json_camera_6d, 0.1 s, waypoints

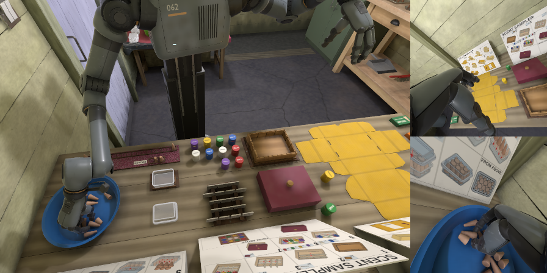R -405 299 671, 2 61 79, -41 73 -55, 4, tips 17 31 123, 25 60 125, 6 43 70, -13 40 63. L 443 -280 636, 1 63 78, -50 -67 55, 96, tips 17 13 122, 29 -106 123, 6 -107 125, -18 -107 121. Base. Camera 1551, -1 -62 -78
{"right": {"position": [-0.405, 0.299, 0.671], "rotation": [0.914, 0.311, -0.262, -0.406, 0.731, -0.548], "gripper": 0.004, "thumb": [0.017, 0.031, 0.123], "index": [0.025, 0.060, 0.125], "middle": [0.006, 0.043, 0.070], "ring": [-0.013, 0.040, 0.063]}, "left": {"position": [0.443, -0.280, 0.636], "rotation": [-0.864, 0.398, -0.310, -0.504, -0.669, 0.547], "gripper": 0.096, "thumb": [0.017, 0.013, 0.122], "index": [0.029, -0.106, 0.123], "middle": [0.006, -0.107, 0.125], "ring": [-0.018, -0.107, 0.121]}, "base": [0.000, 0.000, 0.000]}

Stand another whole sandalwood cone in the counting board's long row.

{"right": {"position": [-0.406, 0.290, 0.660], "rotation": [0.914, 0.311, -0.261, -0.406, 0.731, -0.549], "gripper": 0.000, "thumb": [0.018, 0.034, 0.122], "index": [0.025, 0.057, 0.124], "middle": [0.006, 0.043, 0.072], "ring": [-0.013, 0.040, 0.063]}, "left": {"position": [0.443, -0.281, 0.636], "rotation": [-0.871, 0.384, -0.307, -0.492, -0.676, 0.549], "gripper": 0.096, "thumb": [0.017, 0.013, 0.122], "index": [0.029, -0.106, 0.123], "middle": [0.006, -0.107, 0.125], "ring": [-0.018, -0.107, 0.121]}, "base": [0.000, 0.000, 0.000]}
